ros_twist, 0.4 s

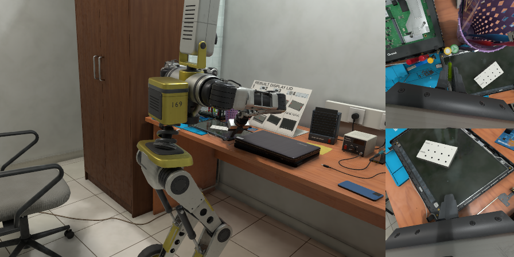R 427 200 772, 13 63 -77, 98 -21 -1, 0. L 502 505 868, 15 -3 -99, -22 -98 0, 10. Base. Camera -632 -1185 1320, 48 83 -29, 87 -49 4

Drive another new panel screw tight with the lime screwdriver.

right_twist: {linear: {x: 0.000, y: 0.000, z: 0.000}, angular: {x: 0.00, y: 0.00, z: 0.00}}
right_gripper: {position: 0.000}
left_twist: {linear: {x: 0.021, y: 0.004, z: 0.001}, angular: {x: 0.00, y: 0.00, z: 0.00}}
left_gripper: {position: 0.000}
cmd_vel: {linear: {x: 0.000, y: 0.000}, angular: {z: 0.000}}
